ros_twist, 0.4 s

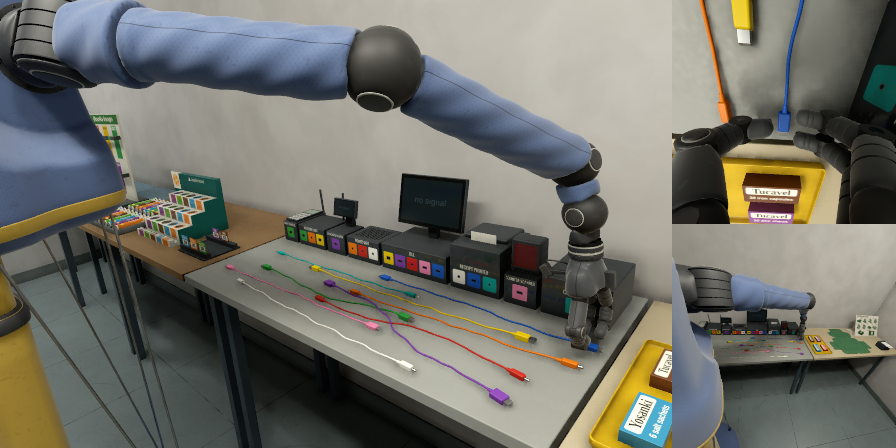R 551 -1036 20, -2 -9 -100, 98 -18 0, 24, tips 0 -24 158, 15 23 160, -15 23 160. Base. Camera -368 -1118 570, 77 56 -31, 57 -82 -9

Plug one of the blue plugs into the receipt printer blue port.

twist: {linear: {x: 0.001, y: 0.009, z: -0.043}, angular: {x: 0.00, y: 0.00, z: 0.00}}
gripper: {position: 0.025}
thumb: {thumb_x: 0.000, thumb_y: 0.000, thumb_z: 0.000}
index: {index_x: 0.000, index_y: 0.000, index_z: 0.000}
middle: {middle_x: 0.000, middle_y: 0.000, middle_z: -0.003}
cmd_vel: {linear: {x: 0.000, y: 0.000}, angular: {z: 0.000}}
